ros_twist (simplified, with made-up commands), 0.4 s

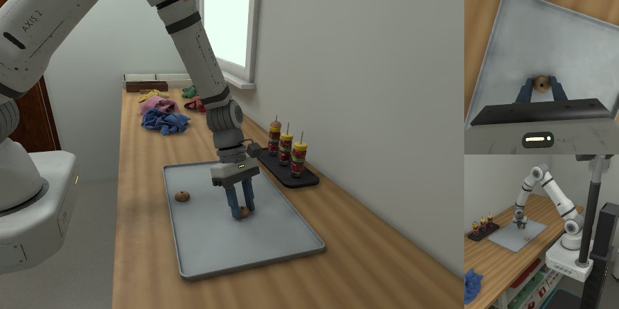R 551 -81 20, 13 -35 -93, -93 -37 1, 37. Base. Camera 334 -575 412, 31 85 -42, 94 -33 4

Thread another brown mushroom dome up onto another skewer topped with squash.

twist: {linear: {x: 0.051, y: 0.045, z: 0.110}, angular: {x: 0.00, y: 0.00, z: 0.26}}
gripper: {position: 0.034}
cmd_vel: {linear: {x: 0.000, y: 0.000}, angular: {z: 0.000}}
